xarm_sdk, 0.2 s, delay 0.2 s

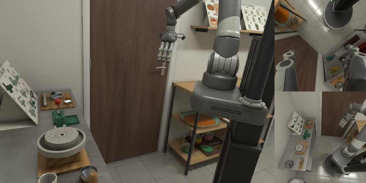R 386 -338 342, 0 0 -100, 0 100 0, 152, tips 0 -92 176, 30 90 178, 0 90 178, -30 90 178. Base. Camera 126 963 529, 31 -89 -32, -93 -35 8
arm.set_servo_cartesian([386.3, -338.1, 341.9, -179.9, 0.2, 179.9])
arm.set_gripper_position(850)
arm.move_thumb(0.0, -92.3, 176.1)
arm.move_index(30.3, 90.1, 178.2)
arm.move_middle(0.0, 90.1, 178.2)
arm.move_ring(-30.3, 90.1, 178.2)
base.move(0.0, 0.0, 0.0)

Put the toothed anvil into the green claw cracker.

arm.set_servo_cartesian([388.3, -338.1, 341.1, -180.0, 0.0, 180.0])
base.move(82.7, -2.8, -3.9)
